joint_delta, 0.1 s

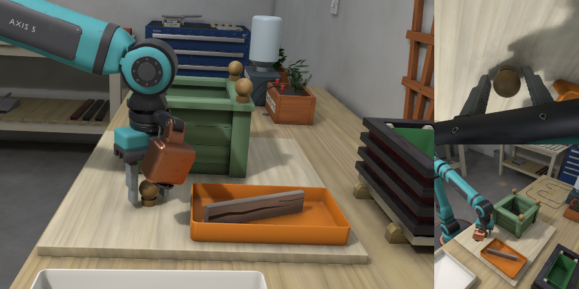R joints 5 -12 119 0 73 56, 519 -42 40, 0 0 -100, 87 49 0, 50. Camera 542 -795 396, 12 94 -33, 99 -10 6

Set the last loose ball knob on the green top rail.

R500501499500500500460
